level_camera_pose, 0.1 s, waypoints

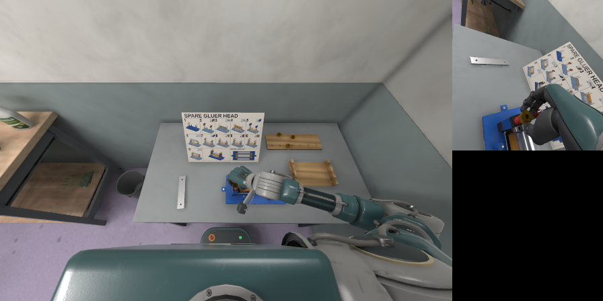R 41 636 197, 0 100 0, -72 0 69, 11, tips 4 35 122, 25 61 124, 5 61 124, -10 43 56, -22 42 51. Base. Head 0 60. Camera 795, 0 86 50, 100 0 0
R510659299500600500428500569011t500500500i500500500m500500500r500500500l500500500 B500500500 E500500

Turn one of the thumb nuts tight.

R509659299500600500446500584001t525531485i495484494m500487494 B500500499 E496499
